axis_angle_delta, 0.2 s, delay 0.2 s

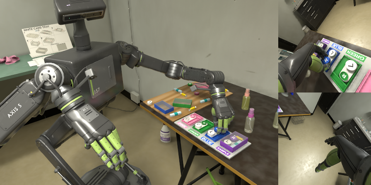R 381 -328 249, 0 0 -100, 100 0 0, 96, tips 15 -12 123, 21 106 124, 4 106 125, -13 107 122, -28 104 102. L 548 190 33, 1 -1 -100, -62 79 -1, 20, tips 17 -26 124, 24 -64 126, 7 -60 124, -10 -43 56, -22 -42 51. Base. Camera 709 -628 620, -51 74 -44, 84 53 -8

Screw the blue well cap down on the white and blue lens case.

right position: 0.0 0.0 0.0
left position: -0.2 -0.1 -0.1; rotation: 0.34 0.66 -0.67 0.6; gripper: 3.4; thumb: 0.0 0.7 0.0; index: 0.0 -0.9 0.0; middle: 0.0 -1.0 0.0; ring: 0.0 0.1 0.2; little: 0.0 0.1 0.1
base: 0.0 0.0 0.0
